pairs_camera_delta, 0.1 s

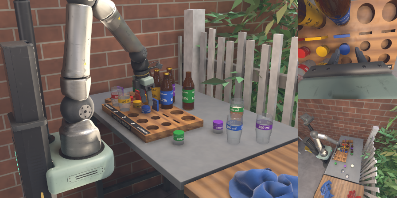R -8 11 1355, 17 91 38, 50 26 -83, 50. Base. Camera 522, -3 -95 -32

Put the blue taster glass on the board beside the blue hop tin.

position x=+29 y=-10 z=-33 rotation rx=-0.1 ry=+1.3 rz=+0.9
